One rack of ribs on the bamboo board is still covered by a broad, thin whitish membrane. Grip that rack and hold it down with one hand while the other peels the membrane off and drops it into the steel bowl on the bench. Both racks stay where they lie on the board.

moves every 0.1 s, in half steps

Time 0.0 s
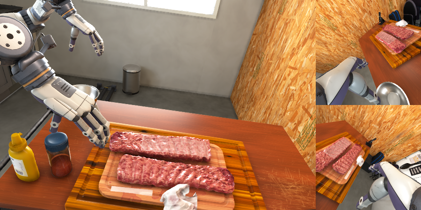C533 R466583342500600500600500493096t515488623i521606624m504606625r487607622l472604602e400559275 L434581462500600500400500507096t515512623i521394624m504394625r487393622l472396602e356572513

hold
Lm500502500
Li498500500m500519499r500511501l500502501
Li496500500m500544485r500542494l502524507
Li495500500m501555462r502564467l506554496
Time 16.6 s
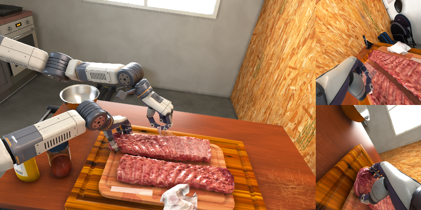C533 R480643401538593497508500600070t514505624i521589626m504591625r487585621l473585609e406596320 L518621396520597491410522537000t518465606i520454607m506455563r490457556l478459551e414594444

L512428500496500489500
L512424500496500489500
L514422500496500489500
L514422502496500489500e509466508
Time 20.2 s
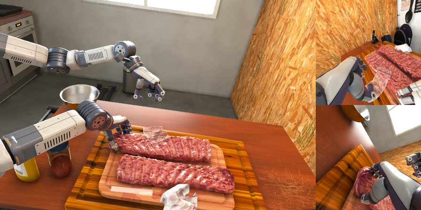C533 R479643401538593497508500600070t514505624i521589626m504591625r487585621l473585609e406597320 L504615426506593464403514519029t516483607i516423608m506457574r490460566l478461559e402600469

L508600503486482524500
L506584499491488517500
L505572495
L503564492500498500500
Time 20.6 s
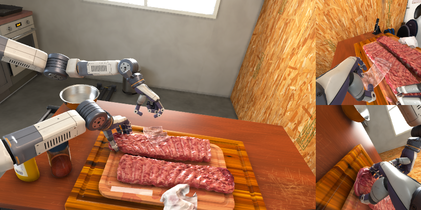C533 R479643401538593497508500600070t514505624i521589626m504591625r487585621l473585609e406597320 L505633426498591458401503510029t516483607i516423608m506457574r490460566l478461559e402605465

L502560488
L502558488
L502554488500500500500
L501546492
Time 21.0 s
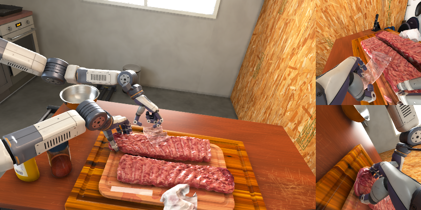C533 R479643401538593497508500600070t514505624i521589626m504591625r487585621l473585609e406597320 L505645424499591458401503509029t516483607i516423608m506457574r490460566l478461559e401609461

L501538496
L502528500
L502524500
L502516500
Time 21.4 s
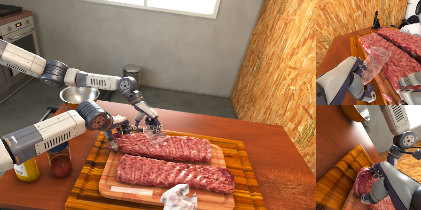C533 R479643401538593497508500600070t514505624i521589626m504591625r487585621l473585609e406597320 L505651423499591458400503509029t516483607i516423608m506457574r490460566l478461559e401611460

hold
hold
L500500500
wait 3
L500502500
L500504500
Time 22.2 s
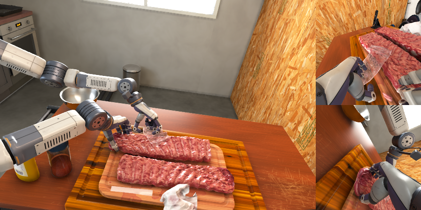C533 R479643401538593497508500600070t514505624i521589626m504591625r487585621l473585609e406597320 L505652423499591458400503509029t516483607i516423608m506457574r490460566l478461559e401611459

L502504500
L502504500
hold
L500504500
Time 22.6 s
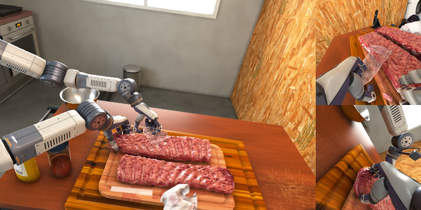C533 R479643401538593497508500600070t514505624i521589626m504591625r487585621l473585609e406597320 L505653423499591458400503509029t516483607i516423608m506457574r490460566l478461559e401611459

hold
hold
hold
hold
L502502500
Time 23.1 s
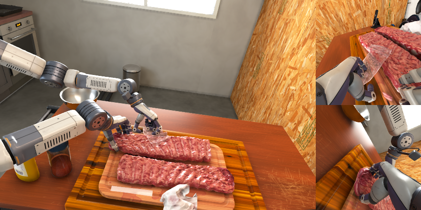C533 R479643401538593497508500600070t514505624i521589626m504591625r487585621l473585609e406597320 L505653423499591458400503509029t516483607i516423608m506457574r490460566l478461559e401611459

hold
L502504500
hold
hold
